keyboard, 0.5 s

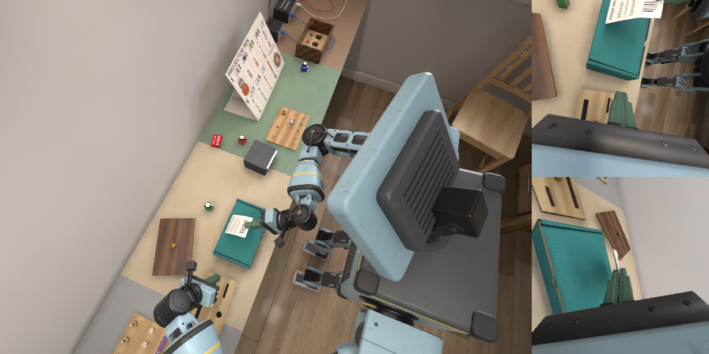R -33 909 179, -87 49 -3, -49 -85 20, 0. L -138 916 4, 38 86 35, 90 -26 -34, 0. Base. Camera 1098, 3 93 37, 100 -3 0

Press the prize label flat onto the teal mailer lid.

R> d5 f53 s8 L> d17 f37 w90 e1 j6
